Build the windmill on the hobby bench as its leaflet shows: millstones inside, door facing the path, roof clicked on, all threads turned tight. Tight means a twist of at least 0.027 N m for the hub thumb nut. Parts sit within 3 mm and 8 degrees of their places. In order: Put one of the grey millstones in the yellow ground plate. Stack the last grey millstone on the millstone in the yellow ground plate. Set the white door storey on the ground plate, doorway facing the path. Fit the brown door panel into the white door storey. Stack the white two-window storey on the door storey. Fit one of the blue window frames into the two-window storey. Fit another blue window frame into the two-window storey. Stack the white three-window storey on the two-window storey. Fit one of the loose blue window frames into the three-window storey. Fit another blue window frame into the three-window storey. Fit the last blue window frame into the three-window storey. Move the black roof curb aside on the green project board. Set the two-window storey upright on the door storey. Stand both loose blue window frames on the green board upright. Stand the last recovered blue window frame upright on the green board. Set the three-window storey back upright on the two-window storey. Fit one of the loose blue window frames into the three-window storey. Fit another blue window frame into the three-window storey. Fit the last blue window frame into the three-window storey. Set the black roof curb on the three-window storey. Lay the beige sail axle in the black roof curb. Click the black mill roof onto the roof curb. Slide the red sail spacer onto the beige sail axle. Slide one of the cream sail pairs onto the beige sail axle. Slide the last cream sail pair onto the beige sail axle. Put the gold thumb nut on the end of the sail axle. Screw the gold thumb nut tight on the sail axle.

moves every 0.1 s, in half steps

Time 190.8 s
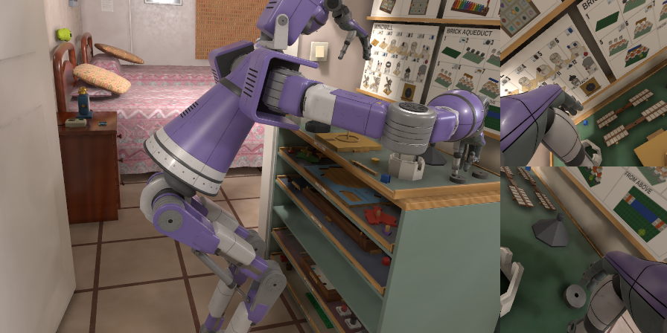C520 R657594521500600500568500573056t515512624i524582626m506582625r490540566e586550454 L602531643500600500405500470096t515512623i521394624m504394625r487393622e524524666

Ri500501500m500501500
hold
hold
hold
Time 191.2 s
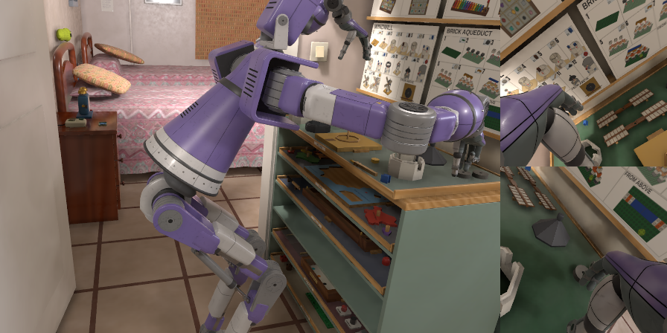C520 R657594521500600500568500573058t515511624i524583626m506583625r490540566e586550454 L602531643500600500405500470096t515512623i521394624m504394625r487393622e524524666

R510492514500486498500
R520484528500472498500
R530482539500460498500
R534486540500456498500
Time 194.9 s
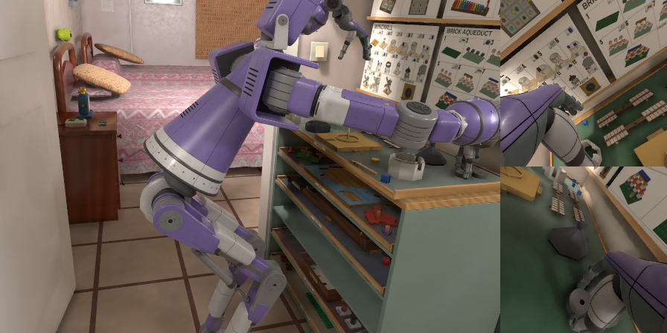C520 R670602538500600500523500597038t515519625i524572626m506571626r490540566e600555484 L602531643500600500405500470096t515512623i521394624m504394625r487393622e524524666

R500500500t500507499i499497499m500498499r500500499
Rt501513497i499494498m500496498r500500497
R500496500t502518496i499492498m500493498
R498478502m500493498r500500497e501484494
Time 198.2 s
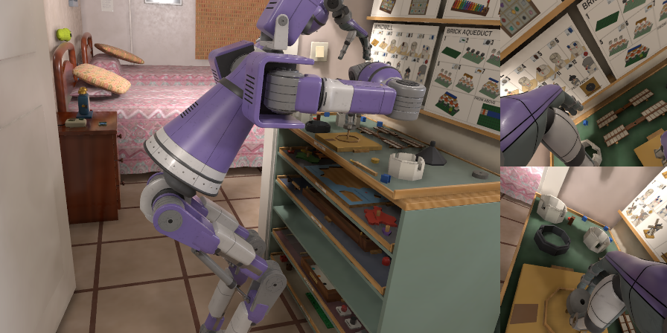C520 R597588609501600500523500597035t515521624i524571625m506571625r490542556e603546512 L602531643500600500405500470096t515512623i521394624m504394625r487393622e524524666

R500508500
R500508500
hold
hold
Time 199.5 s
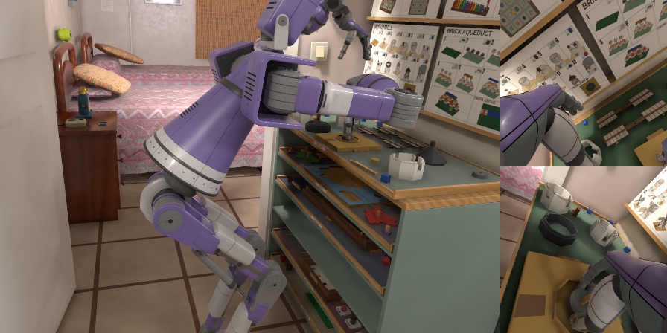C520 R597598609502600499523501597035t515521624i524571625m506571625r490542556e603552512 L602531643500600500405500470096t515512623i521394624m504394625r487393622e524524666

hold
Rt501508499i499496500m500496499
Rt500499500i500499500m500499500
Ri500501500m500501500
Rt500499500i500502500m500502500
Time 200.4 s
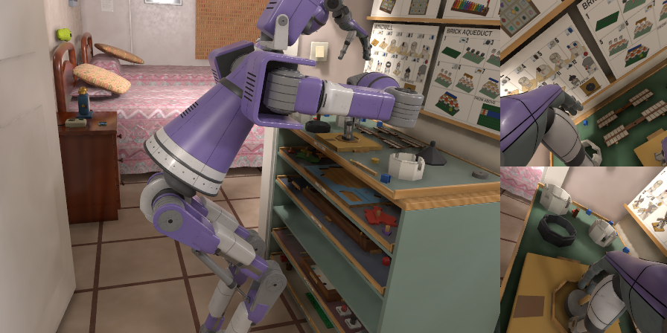C520 R597595609502600499523501597049t515514625i524579625m506578625r490542558e603551512 L602531643500600500405500470096t515512623i521394624m504394625r487393622e524524666

R512444488500518500500t500494500i500508500r500499505e503462492
R529444472500536502500t500498500r500499506e503458480
R555448450500550502500r500499505e504462464
R574460433500558502500i500499500e504472454
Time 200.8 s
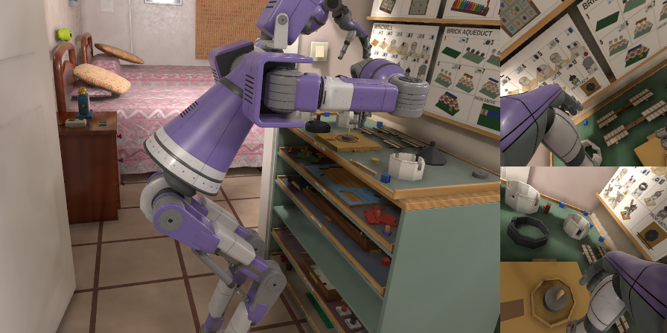C520 R603585604501600499544501590059t515510625i524584625m506583625r490540564e604543508 L602530643500600500405500470096t515512623i521394624m504394625r487393622e524524667

R581472424500560502500e502482450
R584478423500560502500r500500501e499482447
R584488423498556502500
R588492421498554502500
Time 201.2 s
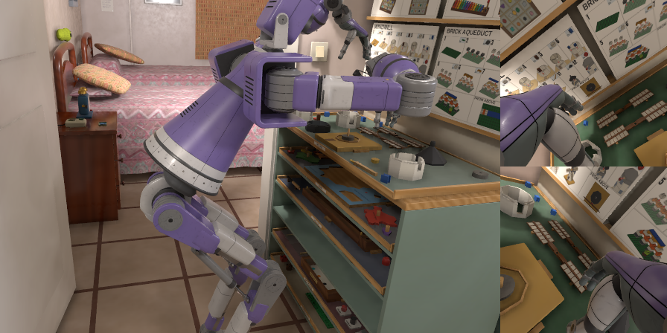C520 R622580585498600499581502559058t515510625i524583625m506583625r490540566e603540497 L602530643500600500405500470096t515512623i521394624m504394625r487393622e524523667

R584502423498552502500
R586502423498554500500
R585504425496554499500e497492479
R589506426496554497500
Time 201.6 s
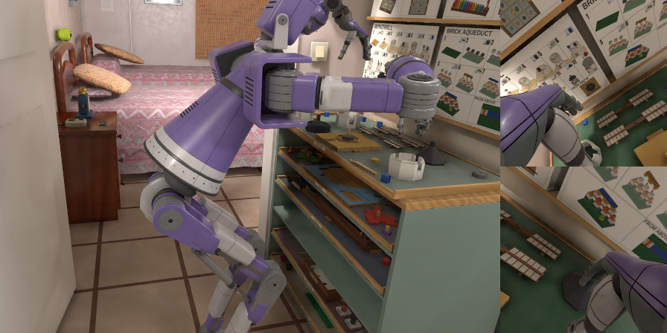C520 R640581569497600498597504524058t515510625i524583625m506583625r490540566e603540490 L602531643500600500405500470096t515512623i521394624m504394625r487393622e524524667

R591510426498554498500
R589512428498554498500
R589514430498554498500
R590518432499556496500e502502514
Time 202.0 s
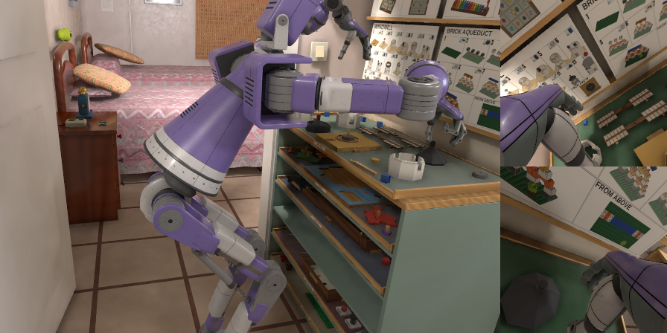C520 R659583554497600499599503485058t515510625i524583625m506583625r490540566e603541489 L602530643500600500405500470096t515512623i521394624m504394625r487393622e524524666

R592520436499556496500e505502531
R593520438501558496500e507506546
R590526446501558496500e506510564
R581532455499556496500
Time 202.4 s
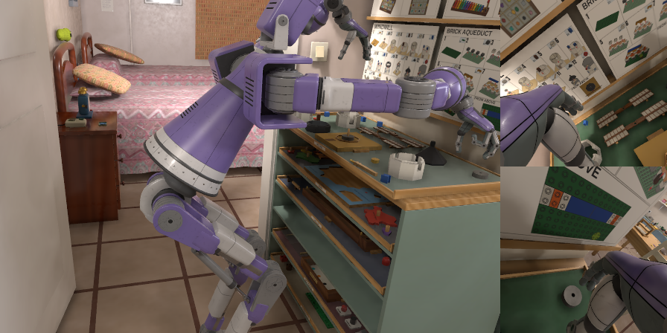C520 R678588541498600500584501446058t515510625i524583625m506583625r490540566e604542498 L602530643500600500405500470096t515512623i521394624m504394625r487393622e524524666

R555536473499544496500
R529538486499530496500
R511526496500514498500
hold
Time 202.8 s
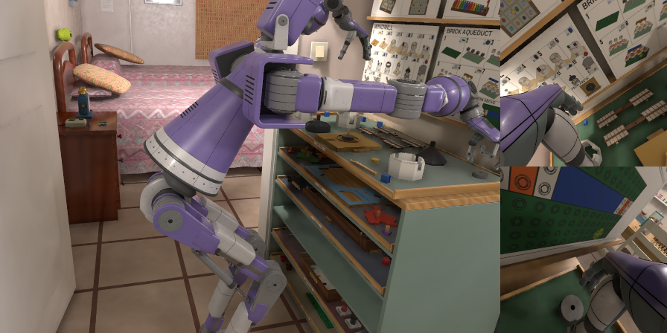C520 R683594538500600501572501431058t515510625i524583625m506583625r490540566e603545510 L602531643500600500405500470096t515512623i521394624m504394625r487393622e524524666

hold
hold
R500518502t500503500i500498500m500497500
R502534500498500500500m500498500
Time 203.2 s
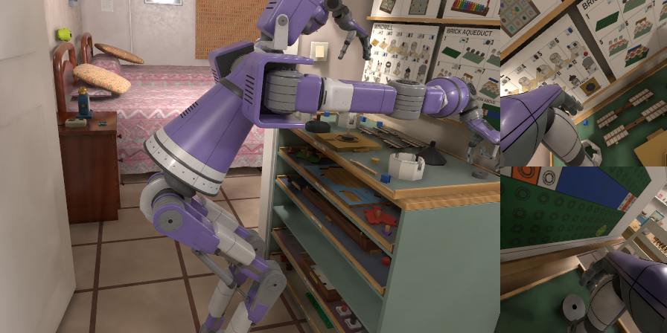C520 R683597538500600500573500431056t515511625i524582625m506582625r490540566e603546511 L602531643500600500405500470096t515512623i521394624m504394625r487393622e524524666

R502540500t500509499i499496499m500496499r500500498
R500532500t500501500i500499500m500499500r500501500
R500520502r500500501
Rr500500501
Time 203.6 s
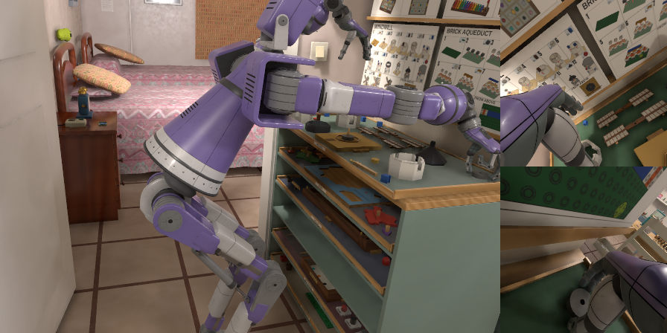C520 R684602538500600500573500431052t515514624i524581625m506581625r490540566e603549512 L602531643500600500405500470096t515512623i521394624m504394625r487393622e524524666

hold
hold
Rt500503500i500497500m500497500
Rt500505500i500495500m500495500
Rt500505500i500495500m500495500
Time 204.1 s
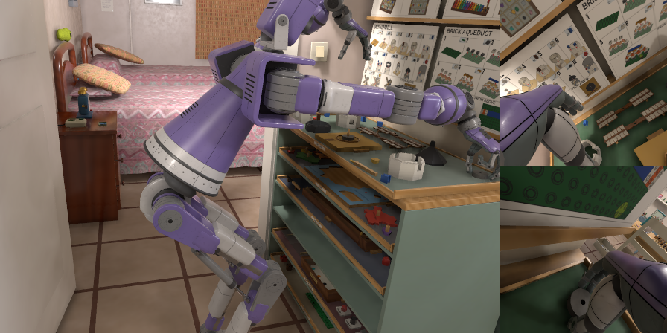C520 R684602538500600500573500431046t515516625i524577625m506577625r490540566e603549512 L602531643500600500405500470096t515512623i521394624m504394625r487393622e524524666

Rt500505500i500495500m500495500
Rt500504500i500495500m500495500
Rt500504500i500495500m500495500
Rt500504500i500495500m500495500
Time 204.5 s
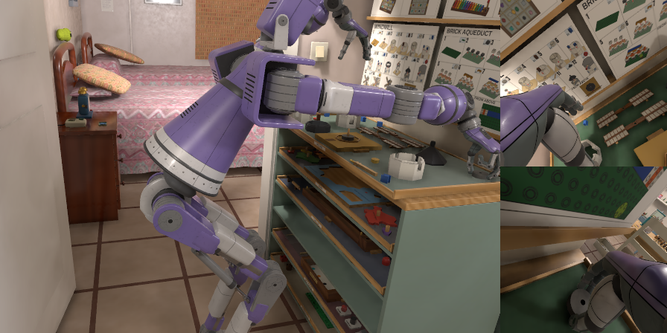C520 R684602538500600500573500431038t515519625i524572626m506573626r490540566e603549512 L602531643500600500405500470096t515512623i521394624m504394625r487393622e524524666

Rt500500499i500494500m500500499
Rt500505499i500498499m500498499
Rt500512498i499497499m500496499r500500498
Rt501516497i499496498m500494498r500500497
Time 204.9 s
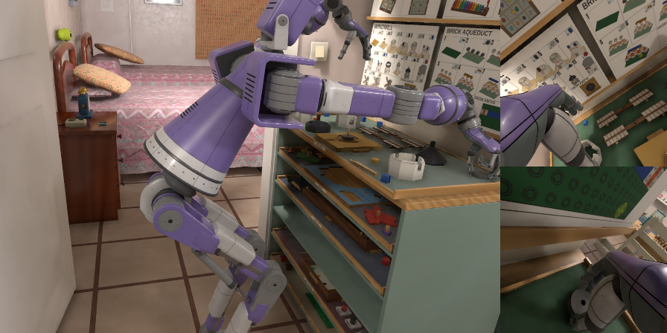C520 R684602538500600500573500431035t515521624i524571625m506572625r490540565e603549512 L602531643500600500405500470096t515512623i521394624m504394625r487393622e524524666

Rt501512498i499496499m500494499
R498496500i499494499m500493498r500500497
R496482499t501511498r500500497
R489466502500498500500t500512498
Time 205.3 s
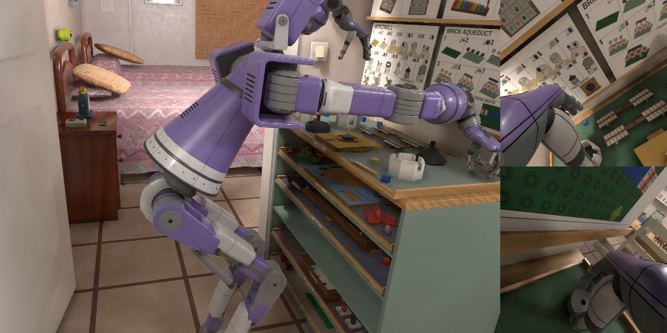C520 R683600538500600500573500431035t516521624i524571625m506572625r490540561e603549511 L602531643500600500405500470096t515512623i521394624m504394625r487393622e524524666

R467460513500490500500m500493498r500500497
R440464520500482500500e505478432
R418470531498474502500t501514497i499494499m500492498r500501497
R404474539497468504500t501515497i499493499
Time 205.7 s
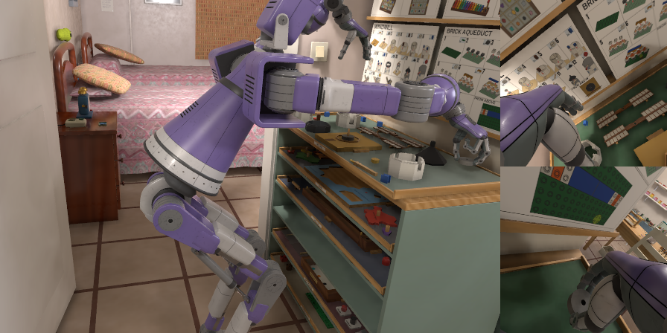C520 R673593542501600499580499440035t515521624i524570625m506572625r490541559e604544499 L602530643500600500405500470096t515512623i521394624m504394625r487393622e524524666

R403482549499464504500t501516496m500491497r500501498
R406482553499462504500r500501498
R407482560499462506500i499493498e498488486
R408482564499460506500e500486498
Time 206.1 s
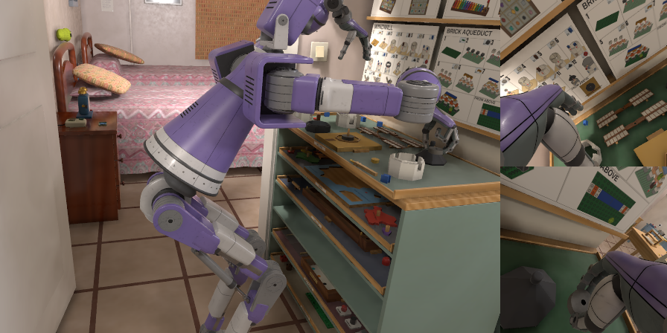C520 R650589555499600498594500466034t515521624i524570625m506571625r490542556e603543492 L602531643500600500405500470096t515512623i521394624m504394625r487393622e524524666

R413484571499460504500e502490514
R419486574499458504500e502492523
R420484578501456504500e502492525
R422484578502454502500e503494533
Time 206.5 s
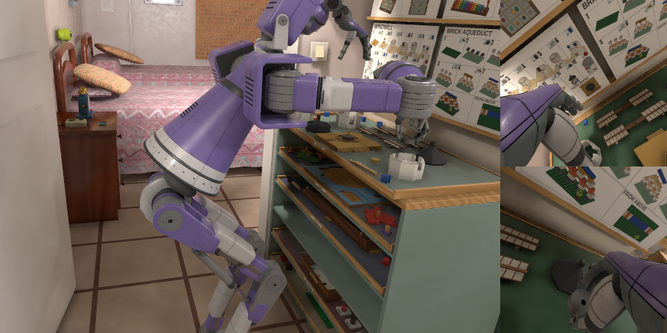C520 R634585570498600497600501496034t515521624i524570625m506571625r490542556e603541496 L602531643500600500405500470096t515512623i521394624m504394625r487393622e524524666

R424484581502454502500e502492537
R423486583502454502500e501492543
R425484583502454500500e499490542
R428488581502454500500
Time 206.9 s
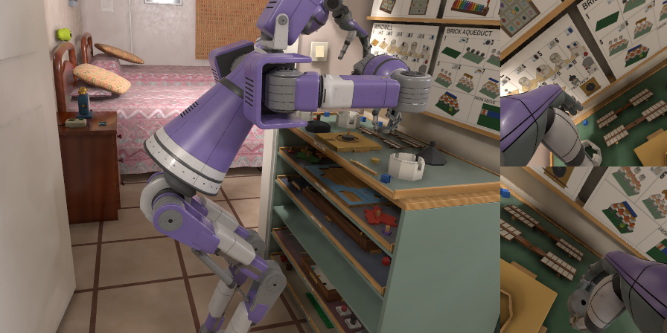C520 R618582587499600497596501529034t515521624i524570625m506571625r490542556e604539505 L602530643500600500405500470096t515512623i521394624m504394625r487393622e524524666

R428490581502452500500
R424494581504452501500
R424500577504452499500e494502546
R428508569502452498500e493504543
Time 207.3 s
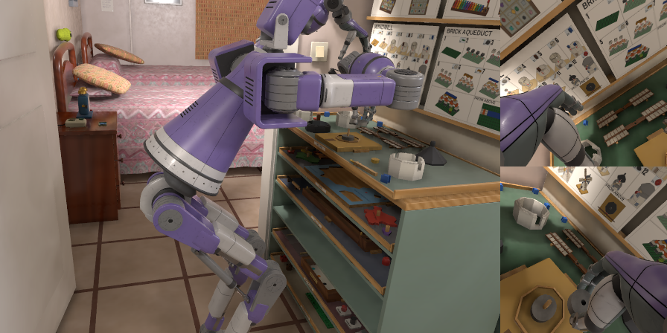C520 R603582604501600499580500560034t515521624i524570625m506571625r490542556e603540515 L602531643500600500405500470096t515512623i521394624m504394625r487393622e524524667

R447520548502460500500e495512528
R469528525502474500500
R489522508502488500500
hold
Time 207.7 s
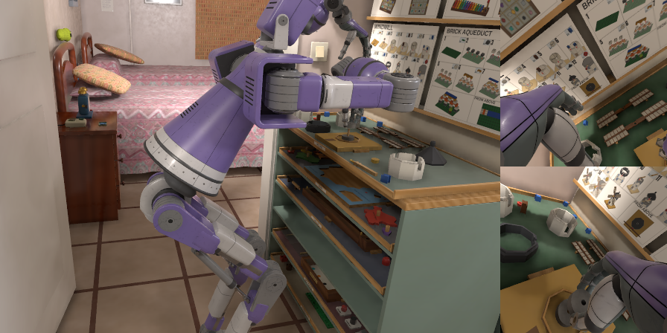C520 R597586609501600500568500573034t515521624i524570625m506571625r490542556e602542519 L602531643500600500405500470096t515512623i521394624m504394625r487393622e524524666

R500502500
hold
hold
R500506500500500498500
R500512500501500496500
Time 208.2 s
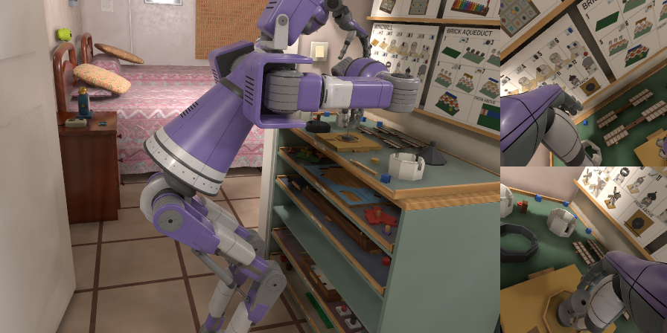C520 R597586609501600500569499573034t515521624i524570625m506571625r490542556e602543519 L602531643500600500405500470096t515512623i521394624m504394625r487393622e524524666

R500514500
R500510500500500498500
R500508500
R500508500
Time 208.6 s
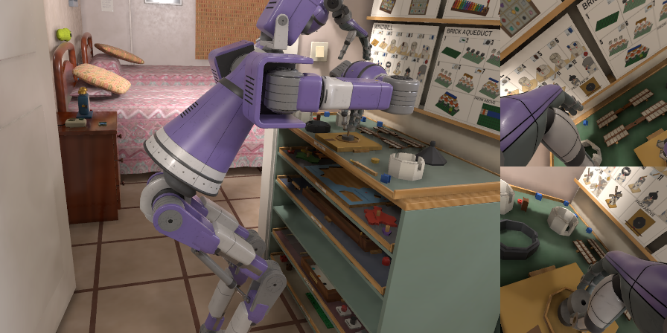C520 R597589609503600500568498573034t516521624i524570625m506571625r490542556e602544519 L602531643500600500405500470096t515512623i521394624m504394625r487393622e524524666

hold
R500502500
hold
hold
R502512500502500502500
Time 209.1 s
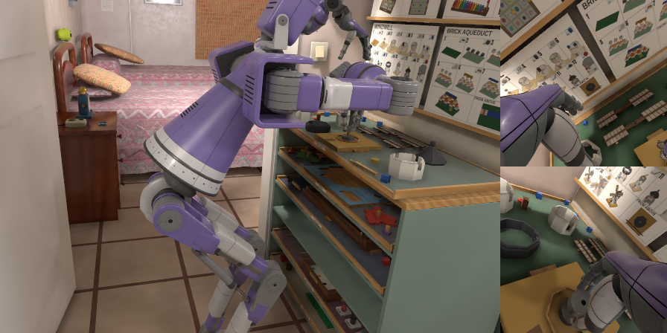C520 R597590609503600500568498573034t515521624i524570625m506571625r490542556e602545519 L602531643500600500405500470096t515512623i521394624m504394625r487393622e524524666

R500522498503500507500
R500526498505500507500
R502520500505500505500
R500514500t500516497i500494499r500501500
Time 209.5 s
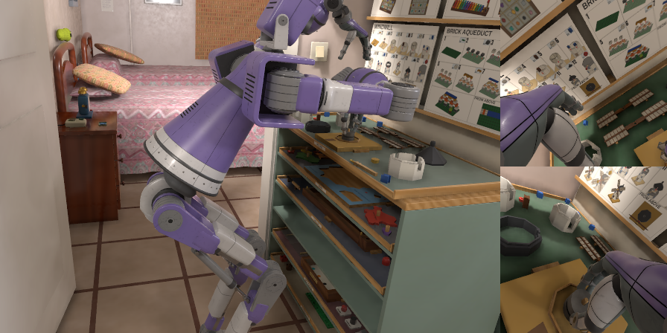C520 R597594609499600503568498573034t516521624i524570625m506571625r490542556e602549517 L602531643500600500405500470096t515512623i521394624m504394625r487393622e524524666

hold
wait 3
Lr500502500
Li501500500m501500500r500520501
Li502500500r501552487
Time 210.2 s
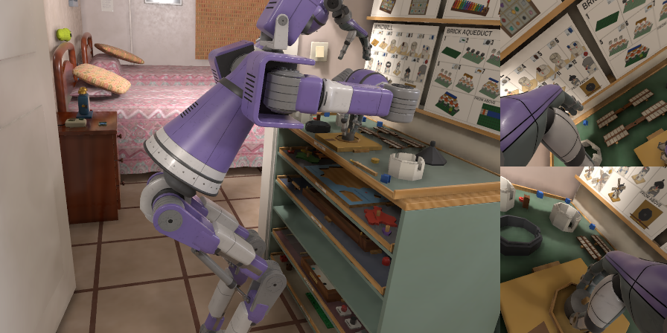C520 R597595609499600503569498573034t515522624i525570625m506571625r490543556e602549517 L602531643500600500405500470096t515512623i521394624m504394625r488398622e524524666

Lm502500500r502563458
Li502500500r502544447
Lr502516459
Lr501502485
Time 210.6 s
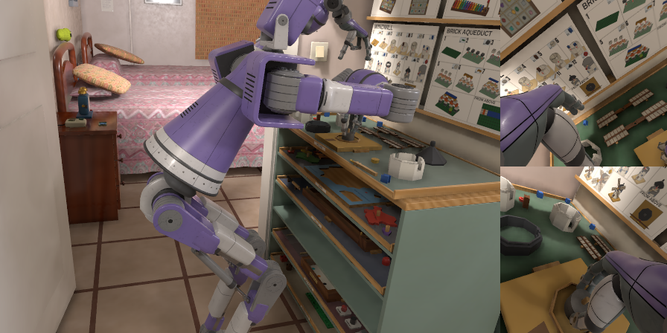C520 R597595609499600503569498573034t515522624i525570625m506571625r490543556e602549517 L602531643500600500405500470096t515512623i524395624m506394625r490460572e524524666

Lr500500494
Rt500512498i499495499m500493498 L502504502i500501500
Rt500504500i500498500m500497500 L505520517500504500500t500498501m500502500r500499497
Rt500499500i500501500m500501500 L510540536500508500500
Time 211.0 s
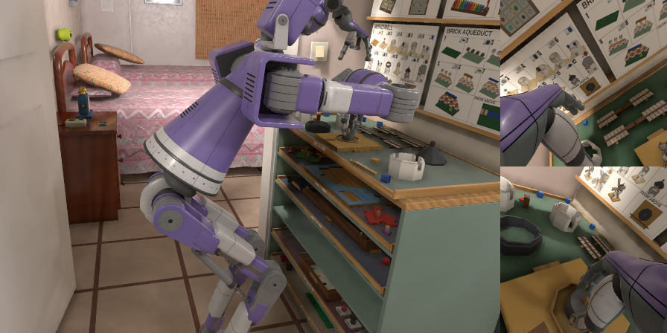C520 R597595609499600504569498573035t515521624i525570625m506572625r490543556e602549517 L602532644500600500404500471096t515512623i524396624m506394625r490460566e523525667

Rt500499500i500501500 L517560554500512500500
Rt500498500i500502500m500502500 L520570564500512500500
Rt500498500i500503500m500502500 L521576566500510500500
R502498500500502500500t500495500i500507500m500506500r500499502 L521578568500510498500
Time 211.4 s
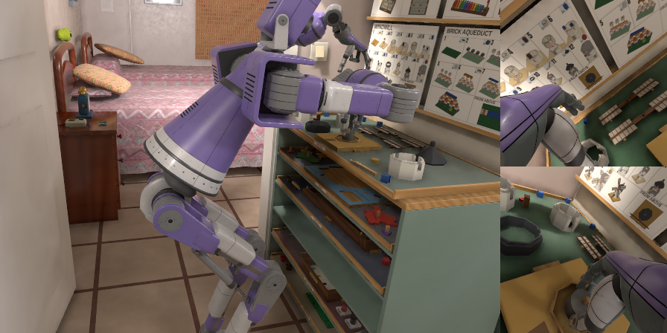C520 R597595609499600503569498573039t515519625i525572625m506574625r490543556e602549517 L606546656500600500402500479096t515510624i524396624m506396625r490460566e519533670

R502480500t500495500i499507500m500506500r500499505 L519576566500510498500
R500462498500498500500r500497506 L519580566500510500500
R503450492500496500500i499503500r500498506e504466490 L520580562500510500500e491522503
R511448480498494500500r500499505 L520580560500508498500
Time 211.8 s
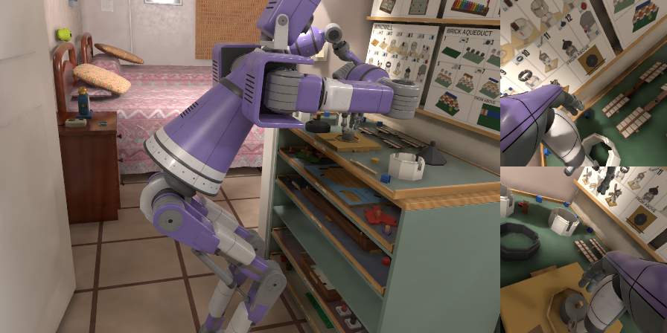C520 R597588609499600503568498573050t515514625i524579625m506579625r490540562e603545516 L611562670499600500401499487096t515510624i524396624m506396625r490460566e517539671

R526444456498490500500r500500504 L517584556500508498500
R539448434498488500500 L515590547500508500500
R548458421498488500500 L511582530500508500500
R549464415498488500500e498482404 L507570517
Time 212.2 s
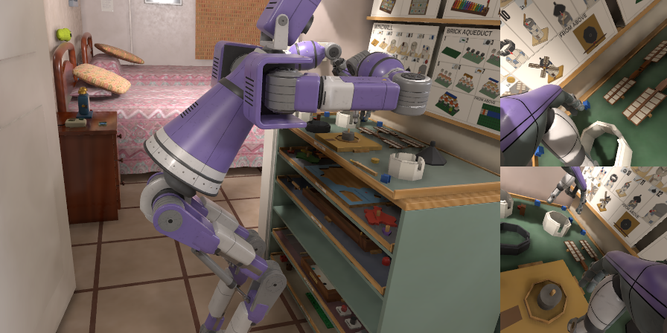C520 R604578597499600502562499578051t515514625i524580625m506580625r490540566e604541503 L614580679500600499400500492096t515510624i524396624m506396625r490460566e517545671

R551468411498488498500 L503542509502502498500
R551470411498486498500 L500516502
R549474413498486500500
R551476413498488500500
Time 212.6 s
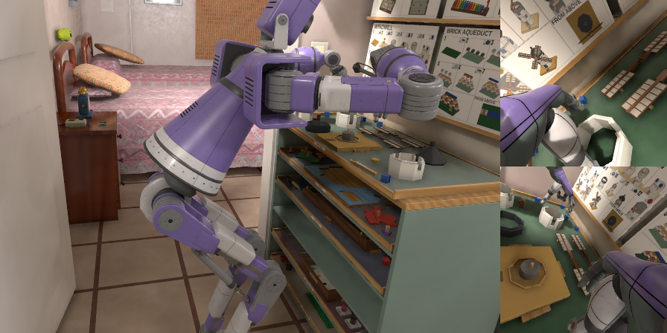C520 R615571578500600502554499584051t515514625i524580625m506580625r490540566e601539483 L614585681500600500400500493096t515510624i524396624m506396625r490460566e517547671

R545480424498488500500
R536482439498488500500
R520490465498492500500
hold
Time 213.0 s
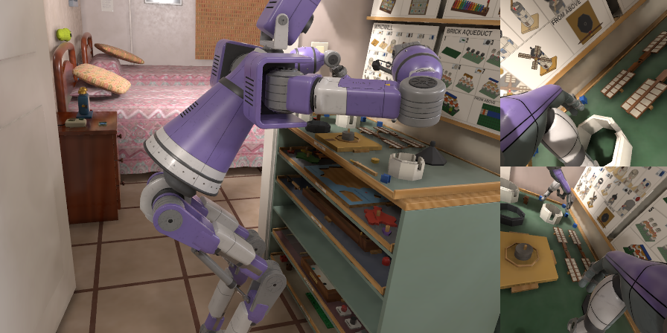C520 R622568565501600501548499588051t515514625i524580625m506580625r490540566e597539472 L614585680500600500400500493096t515510624i524396624m506396625r490460566e517547671

R502500500
hold
R500500500 L500502500
L498518500
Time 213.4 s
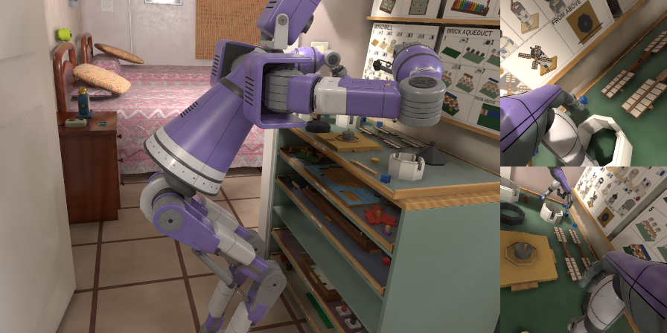C520 R622568565501600500548499588051t515514625i524580625m506580625r490540566e597539473 L614585680500600500400500493096t515510624i524396624m506396625r490460566e517547671

L498534500
L498540500
L500534500
L500522500
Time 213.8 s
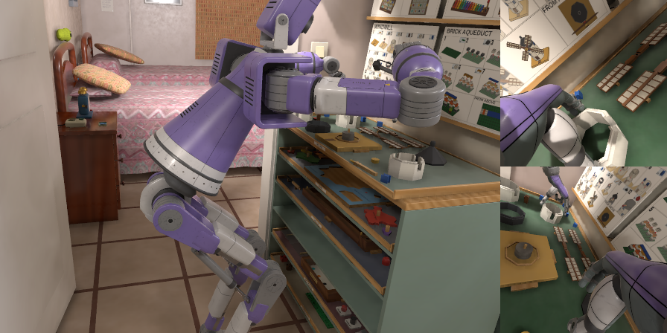C520 R622568565501600500548499588051t515514625i524580625m506580625r490540566e597539473 L614592680500600500400500493096t515510624i524396624m506396625r490460566e516549671

hold
hold
hold
Lt500492501i500508501m500505500
hold
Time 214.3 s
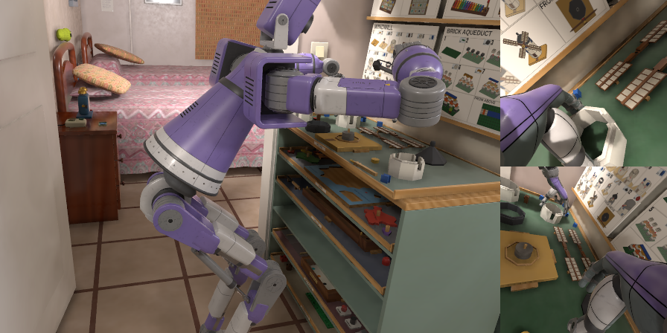C520 R622568565501600500548499588051t515514625i524580625m506580625r490540566e597539473 L614594680500600500400500493094t515508624i524399625m506398625r490460566e516550671

Lt500498501i500507501m500505500
Lt500496501i500503501m500501500
Lt500488502i499505501m500503500r500500499
Lt500480503i499507502m500505501r500500497
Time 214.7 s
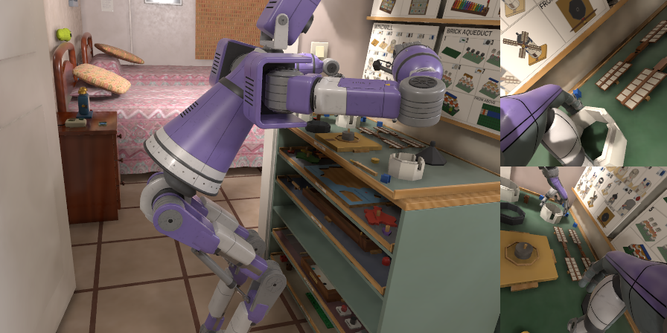C520 R622568565501600500548499588051t515514625i524580625m506580625r490540566e597539473 L614594680500600500400500493093t515507624i524399625m506399625r490460565e516550671

L498486498500504500500t500480503i499510502m500508501
L499462496500510500500i500512502m500509500r500500497
L494444477500522500500m500510500r500500497
L487438445500538500500t501482502
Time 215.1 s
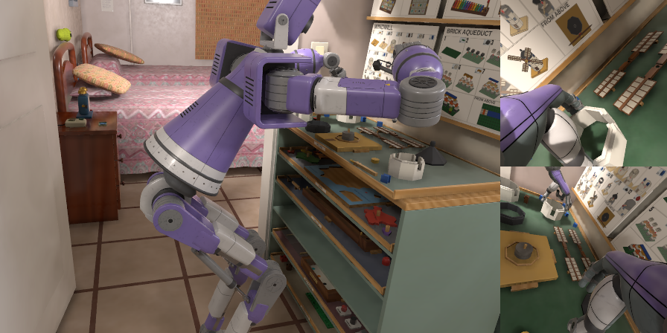C520 R622568565501600500548499588051t515514625i524580625m506580625r490540566e597539473 L613586677500600500400500505092t515507624i524400625m506400625r490460561e516548671

L481440418500548500500m500508500r500500497e495480503
Re500492498 L478450401500552502500e494482501
L475462393500552502500r500499497
L474470388498554500500
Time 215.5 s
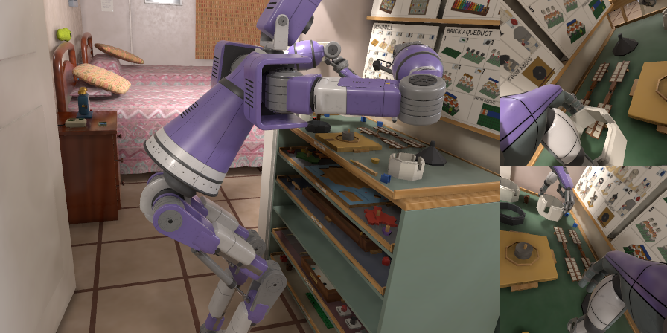C520 R622568565501600500548499588051t515514625i524580625m506580625r490540566e597538472 L608576656500600501409500541091t515507624i524400625m506400625r490459558e515545671

L474476388498554500500
L474482386498552502500i499510502r500499498
L475486382500554502500
L475490382500554502500e532496491
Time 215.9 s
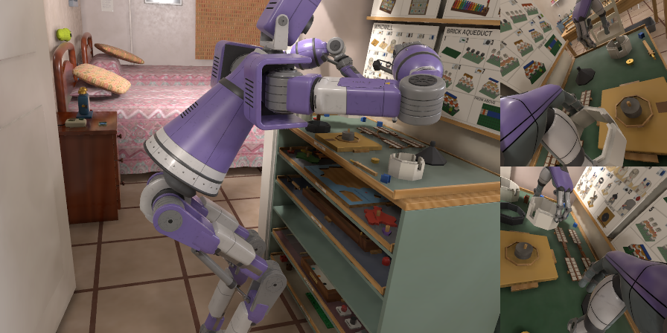C520 R622568565501600500548499588051t515514625i524580625m506580625r490540566e597538472 L603572633501600501431500572092t515506624i524400625m506400625r490458556e519545671

L473496382498556500500
L474504388498558500500
L478520403500556502500
L486536437500544502500
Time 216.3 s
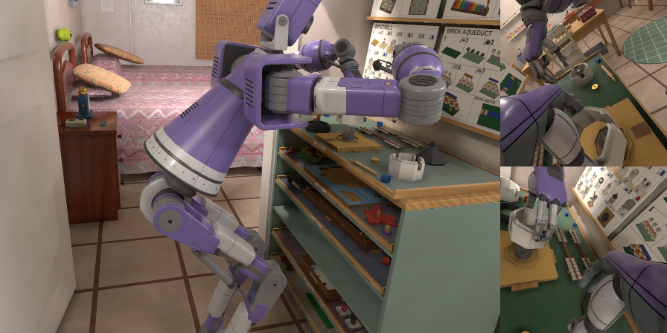C520 R622568565501600500548499588051t515514625i524580625m506580625r490540566e597538472 L598574612501600501464500593092t515506624i524400625m506400625r490458556e528546667

L493550468498526500500
L498562489498512500500
L500550500
L500526500
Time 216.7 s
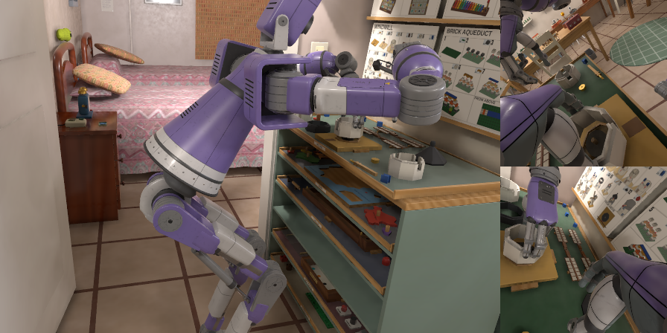C520 R622568565501600500548499588051t515514625i524580625m506580625r490540566e597538472 L597585609501600500472501596092t515506624i524400625m506400625r490458556e529552666

L500506500
Lt502482503i499511502r500499500
hold
L500504500
